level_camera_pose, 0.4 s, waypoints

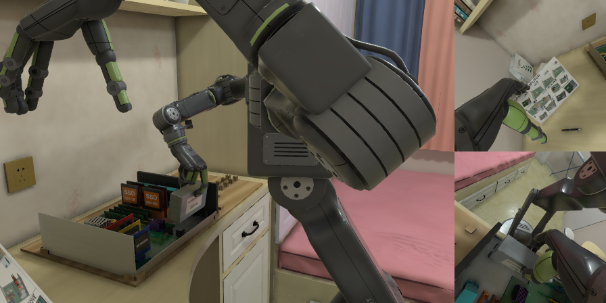R -112 400 1117, -17 99 3, 88 16 -44, 35, tips 15 22 124, 24 71 126, 6 72 125, -10 42 56, -22 42 51. L -180 57 463, 0 100 2, 99 0 -11, 96, tips 15 12 123, 21 -106 124, 4 -106 125, -13 -107 122, -28 -104 102. Base. Camera 531, 0 25 97, 100 1 0
R472600529483599503588516456035t500500500i500500500m500500500r500500500l500500500 L455514366500600502599500489096t500500500i500500500m500500500r500500500l500500500 B500500500

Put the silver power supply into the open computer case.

R472601529483599503588516455020t502525493i498486497m500488495l501500500
